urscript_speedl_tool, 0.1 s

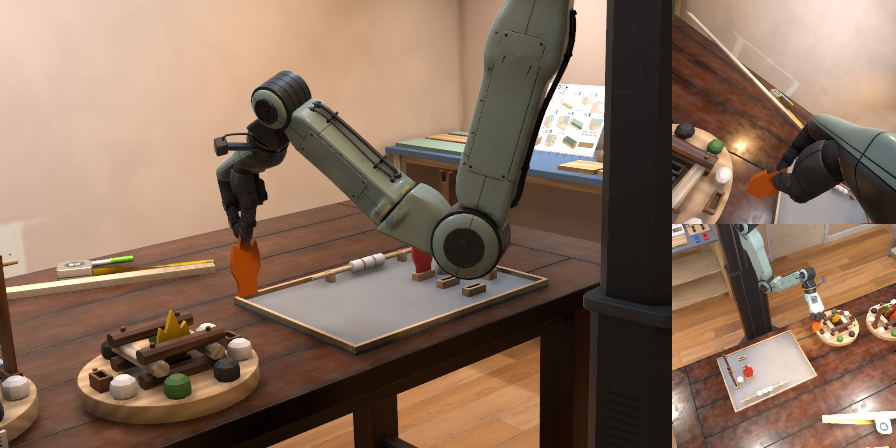R -172 378 1477, -2 100 7, -51 -7 86, 0, tips 19 45 148, 22 66 150, 8 54 75, -13 51 68. Base. Camera 1504, -1 25 97, 100 5 0

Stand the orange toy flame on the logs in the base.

speedl(in_tool([0.228, -0.025, -0.019, 0.00, 0.00, 0.00]), a=5)
rq_move(255)
set_thumb([0.000, 0.000, 0.000])
set_index([0.000, 0.000, 0.000])
set_middle([0.000, 0.000, 0.000])
set_ring([0.000, 0.000, 0.000])
set_base([0.000, 0.000, 0.00])
